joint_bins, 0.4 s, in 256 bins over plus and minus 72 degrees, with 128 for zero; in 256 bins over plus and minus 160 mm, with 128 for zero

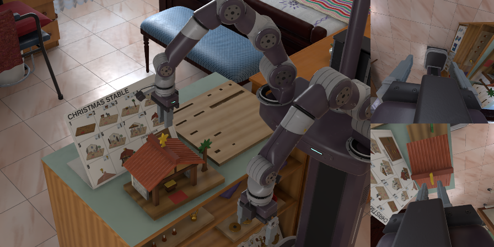R joints 29 24 12 104 0 40 156, 404 -376 320, 1 0 -100, 8 100 0, 26. L joints -6 41 1 94 0 44 6, 510 144 293, 0 0 -100, 0 -100 0, 94. Torso joints 829. Base. Camera 1380 829 1523, -52 -59 -62, -75 66 0

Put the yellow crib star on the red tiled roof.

128 111 132 147 128 123 128 255 128 128 128 128 128 128 128 255 128 128 128 128
